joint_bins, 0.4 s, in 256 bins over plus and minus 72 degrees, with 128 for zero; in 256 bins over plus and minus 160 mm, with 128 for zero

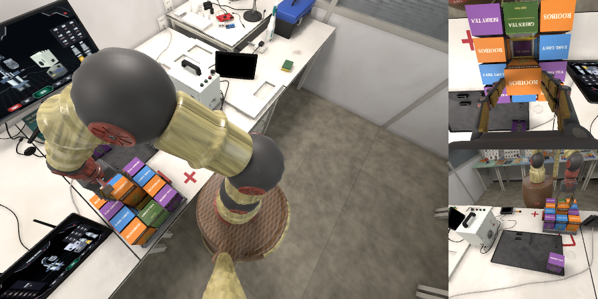R joints -24 -2 40 99 0 42 30, 466 200 233, 0 0 -100, 10 99 0, 80. Torso joints 234. Base. Camera 9 141 955, 23 -38 -89, -85 -53 0

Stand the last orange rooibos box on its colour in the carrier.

128 131 130 128 128 124 128 149 128 128 128 128
